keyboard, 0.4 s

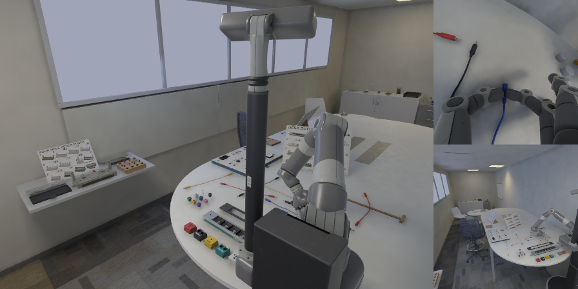R 452 780 1000, 41 67 -62, -67 -24 -71, 4, tips 0 -16 159, 30 95 177, 0 11 161, -30 94 177. Base. Camera 798, -1 35 94, 100 2 0

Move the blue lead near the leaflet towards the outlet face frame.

> z7 thumb 0 -14 6 middle 0 19 9
